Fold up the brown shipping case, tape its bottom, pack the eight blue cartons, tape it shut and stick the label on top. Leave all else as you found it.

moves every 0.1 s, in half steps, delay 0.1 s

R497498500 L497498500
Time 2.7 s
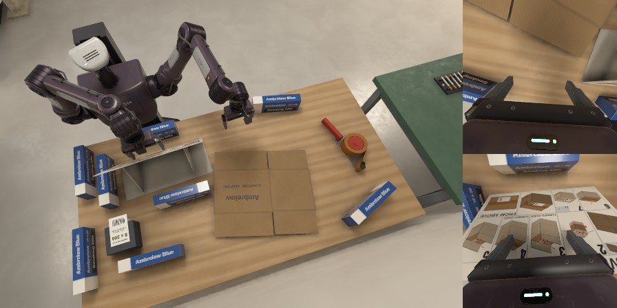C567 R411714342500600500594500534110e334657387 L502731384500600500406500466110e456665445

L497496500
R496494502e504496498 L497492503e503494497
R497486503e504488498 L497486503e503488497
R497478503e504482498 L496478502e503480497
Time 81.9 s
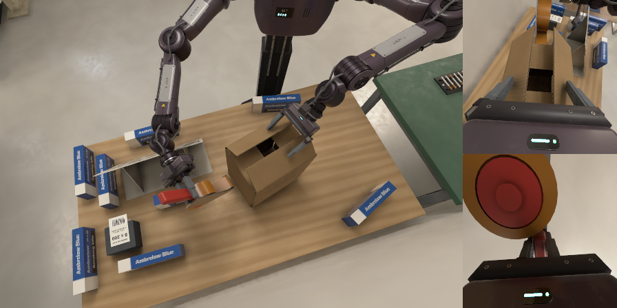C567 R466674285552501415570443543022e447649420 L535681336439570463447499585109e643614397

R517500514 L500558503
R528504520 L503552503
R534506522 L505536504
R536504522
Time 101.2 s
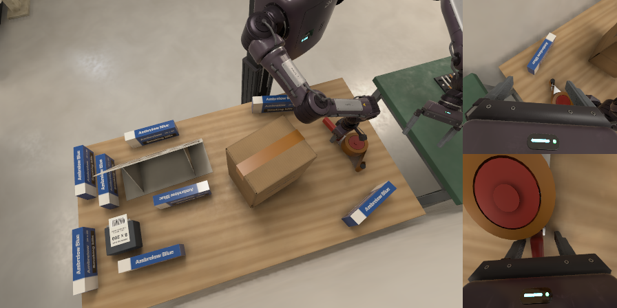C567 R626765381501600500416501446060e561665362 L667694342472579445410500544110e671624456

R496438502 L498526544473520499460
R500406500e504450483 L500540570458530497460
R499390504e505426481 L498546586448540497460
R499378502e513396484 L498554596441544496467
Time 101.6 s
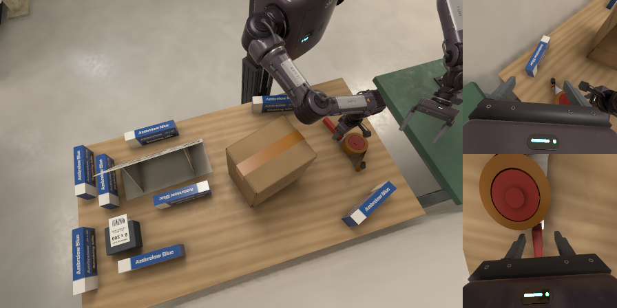C567 R626754381501600500416500446060e560659359 L667699350465568436417510555093e677630470

R497372500 L496556597438544497500
R496370499e505366504 L495558599440544498500
R496366499e503342518 L495556599441546496500
R496366499e493360528 L496552597443544495500
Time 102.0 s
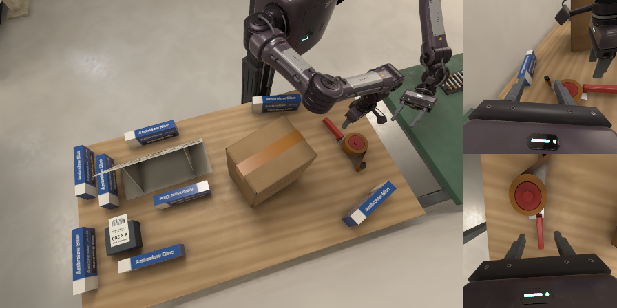C567 R626726382501600500416501446060e560634356 L667711372443538427439540569060e680645488

R496368502e485380534 L498550591448540497500
R497370500e482390542 L496538572460530499500
R497378500e482410542 L494526549473520499500
R494404501e486434537 L496512525487510500500
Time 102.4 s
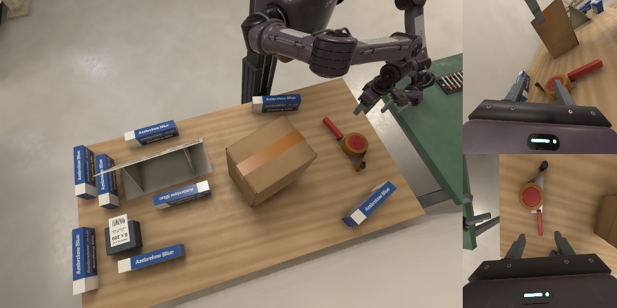C567 R626698381501600500416500446060e556605363 L668722391424514437460567563060e677660490

R496434499e493454531 L495502506
R497466500e502478520 L496498499500502500500
hold
L498498499500500500500
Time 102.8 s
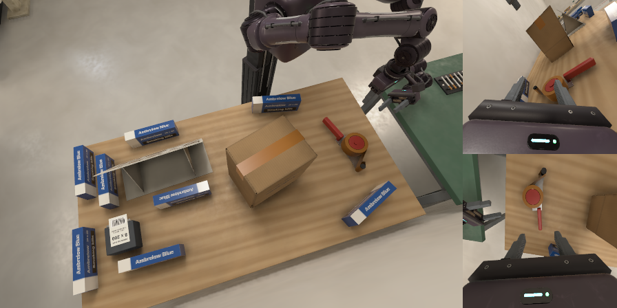C567 R626682381500600500416500446060e553594369 L667723394421510440463571560060e676663489

hold
hold
L496498502
L494498501
L493498499
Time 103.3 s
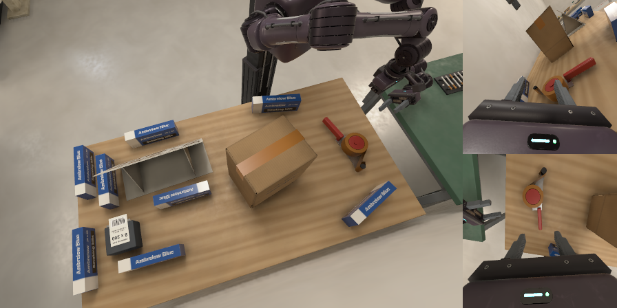C567 R626682381500600500416500446060e553594369 L668724394421510440463571560060e676663489

hold
hold
hold
B499498500
B497492500
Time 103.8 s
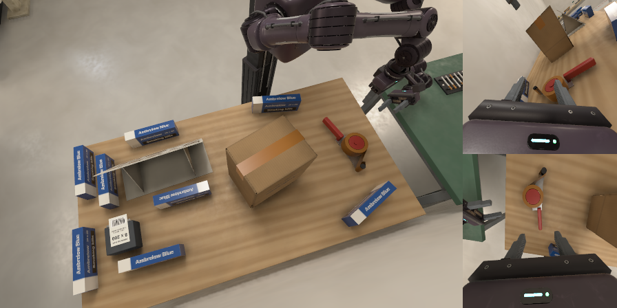C567 R626682381500600500416500446060e553594369 L667724393421510440463571560060e676663489

B495483500
B492474500
R488496496 L490494497 B489465499
B487458499
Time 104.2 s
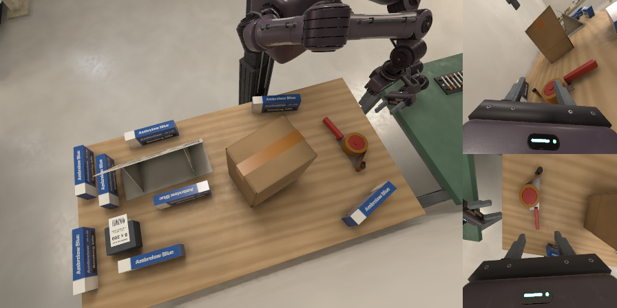C567 R621682379500600500416500446060e546594366 L661724391421510440463571560060e670663486

R493498499500500500500 B485451500
B483446500
B482441500
B481438499
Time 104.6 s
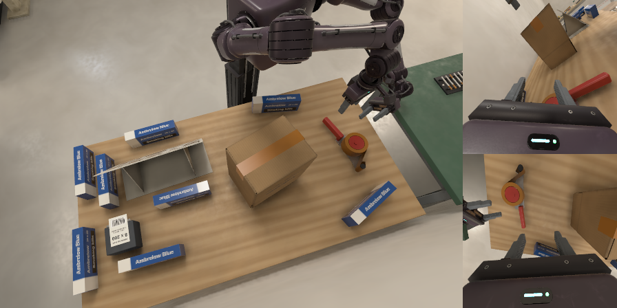C567 R599682370500600500416500446060e525594358 L640724383421510440463571560060e649663478

B480436499
B480435499
B480435500
B480437500
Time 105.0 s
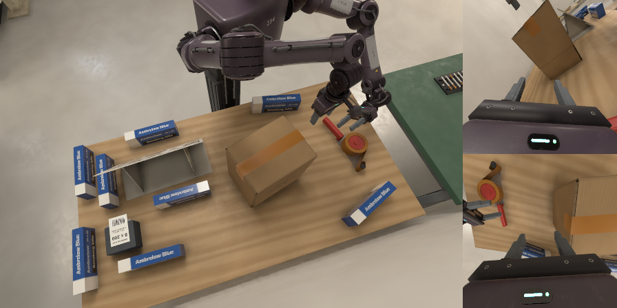C567 R572682359500600500416500446060e498594347 L613723371421510440463571560060e622663467

B481440499
B483445499
B484450500
R500500503 B486456500
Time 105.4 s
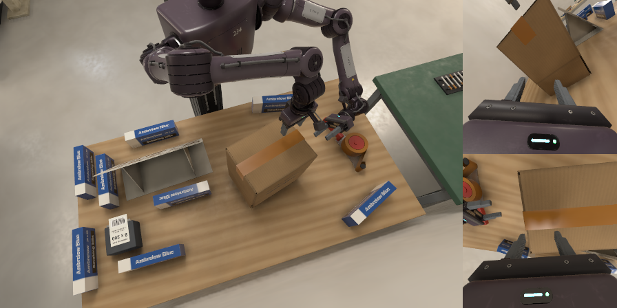C567 R545682349500600500416500446060e472594337 L586723361420510440464571561060e596663456

B489463500
B491471499
B493479499
B496489500
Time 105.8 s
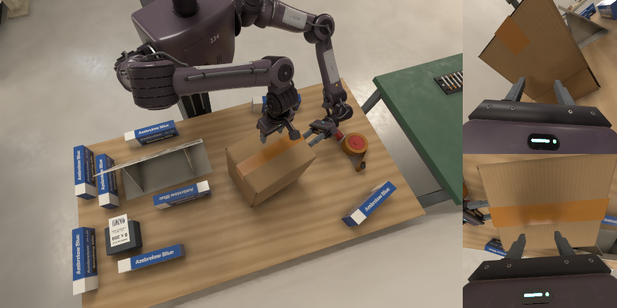C567 R529682342500600500416500446060e456594330 L570723354420510440464571561060e579663450

hold
hold
hold
hold
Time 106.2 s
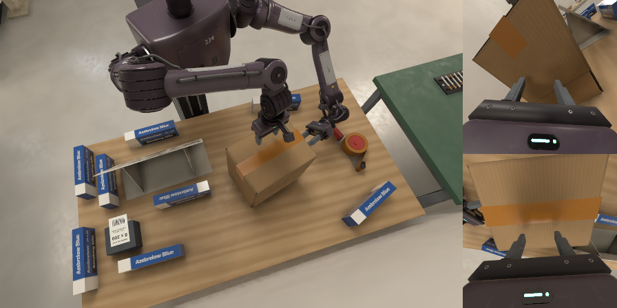C567 R526682342500600500416500446060e453594329 L567724353420510440463571561060e577663449

hold
hold
hold
hold
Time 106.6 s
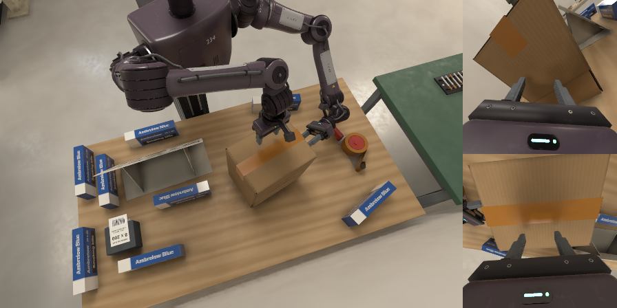C567 R526682342500600500416500446060e453594329 L567723353420510440464571561060e577663449

hold
hold
R475498483508506491500 L501506508
R453498462516514480500 L503514515500498500500
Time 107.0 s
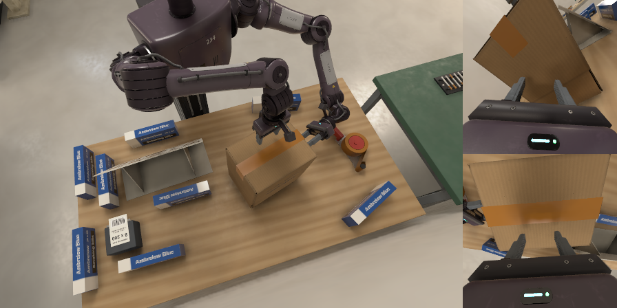C567 R527682342500600500416500446060e453594329 L568724354420510440463571561060e577663449

R434498445523520472500e368528425 L500510510
R426496435526524467500e345540434
R422496434529526464500e331560449 L496496502
R422496432532526464500
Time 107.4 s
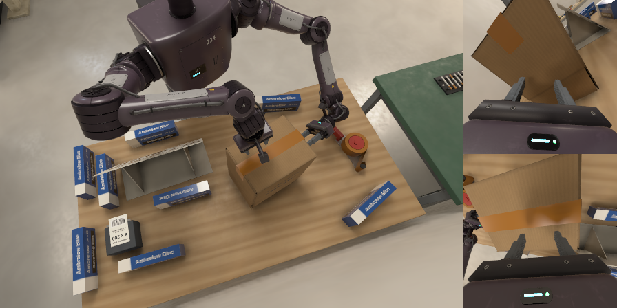C567 R515682331520597514411524460060e425600314 L568726355421510440463571560060e576665450

R424502431533528462500
R427518434538530459500
R437540441545528457500
R451568455552526457500
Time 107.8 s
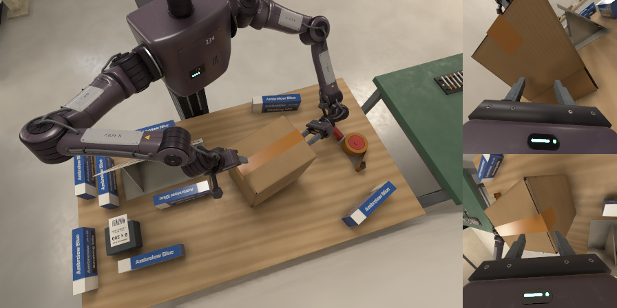C567 R498683316552580529418556490060e387621312 L568726356421510440463571560060e576665450

R470592471554524459500
R488604486550522463500
R498604496546516468500e525542482
R503592503538512472500e545546472
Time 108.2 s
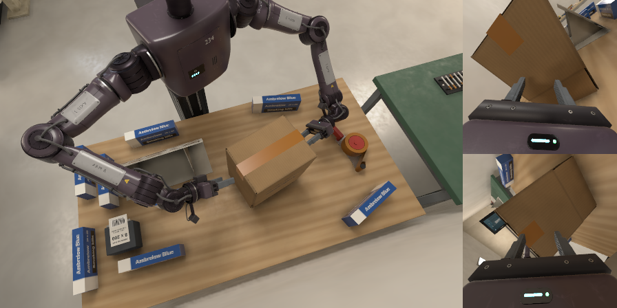C567 R491702308578546543440575529060e374638317 L568726356421510440463571560060e576665450

R503582503533510475500
R502570504530510478500
R502558507527508483500
R503538505517506488500
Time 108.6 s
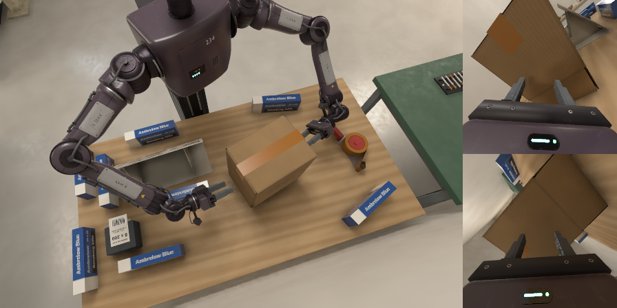C567 R491721308588518545458573554060e383650313 L568726356421510440463571560060e576665450

R502514504508502493500
hold
hold
hold
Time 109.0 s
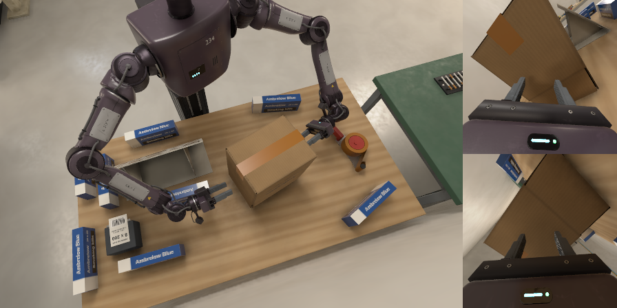C567 R492726308589509544463571560060e386658313 L568726356421510440463571560060e576665450

hold
hold
R503498503 L500498500
hold
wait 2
